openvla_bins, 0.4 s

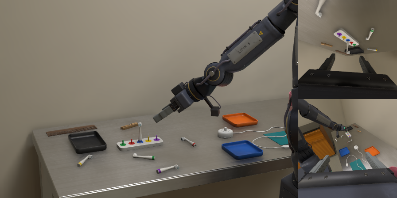R 568 -144 1469, -89 46 4, -5 -18 98, 110. L 42 46 1446, -72 52 46, -36 29 -89, 74. Camera 610, 1 -95 -31

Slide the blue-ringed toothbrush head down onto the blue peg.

128 128 128 128 128 128 255 131 120 124 128 128 129 255
